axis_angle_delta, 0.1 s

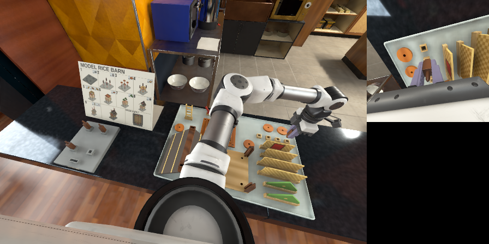R 676 -435 90, 1 0 -100, -99 12 -1, 17. Base. Head 8 52. Camera 244 10 650, 61 9 -79, 14 -99 0

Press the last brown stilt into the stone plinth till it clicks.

position: -0.9 4.6 2.6; rotation: 0.20 0.98 0.06 0.4; gripper: 0.0
base: 0.0 0.0 0.0
